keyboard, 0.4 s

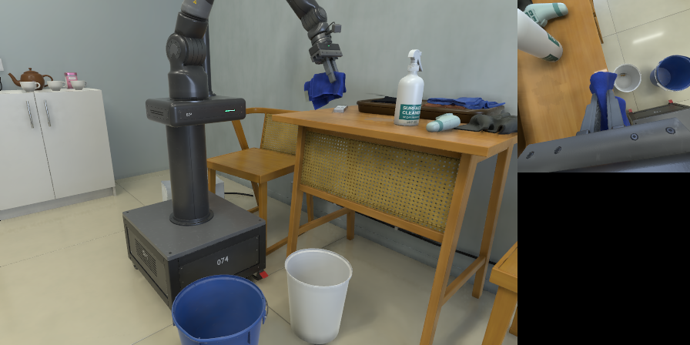R 258 29 1153, 29 88 -37, -79 0 -61, 12. Camera 929, 0 30 95, 100 0 0

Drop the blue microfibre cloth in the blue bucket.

> a66 f23 s60 i5 e6 j2 x6
